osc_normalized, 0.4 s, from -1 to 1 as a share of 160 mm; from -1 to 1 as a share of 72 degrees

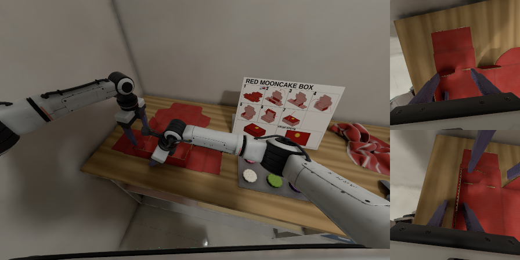R 455 175 823, 13 48 -87, 96 -27 -1, 46. L 556 245 882, 1 7 -100, 96 -27 -1, 95. Base. Head -2 48. Camera 148 -3 1355, 67 -2 -74, -3 -100 0

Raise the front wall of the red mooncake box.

[-0.026, -0.009, 0.000, -0.001, -0.004, 0.007, 1.00, 0.148, -0.041, 0.135, -0.007, 0.001, 0.008, -0.48, 0.000, 0.000, 0.000, 0.000, 0.000]
